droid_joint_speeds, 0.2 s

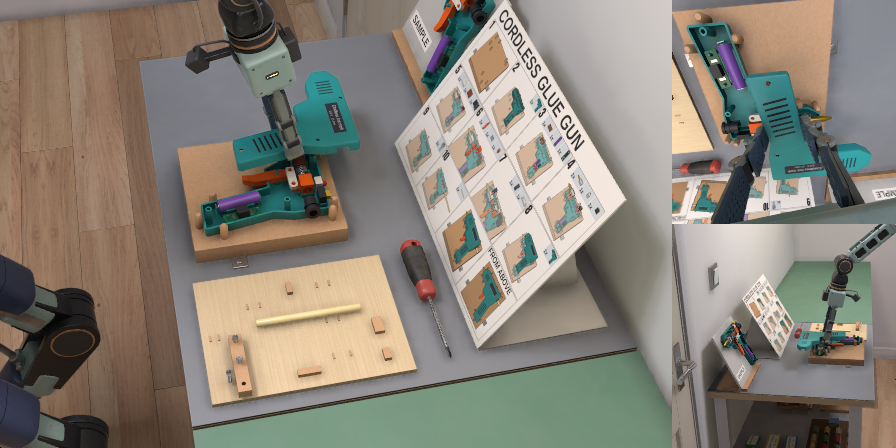R joints 29 22 35 110 -17 39 5, 532 11 928, 22 4 -98, -17 99 0, 49. Torso joints 293. Base. Camera 338 -1027 1880, 17 66 -73, 97 -23 3

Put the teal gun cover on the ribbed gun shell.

[0.59, -0.29, 0.07, 0.50, 0.30, -0.26, -0.58, 0.72, 0.000, 0.000, 0.000, 0.00]
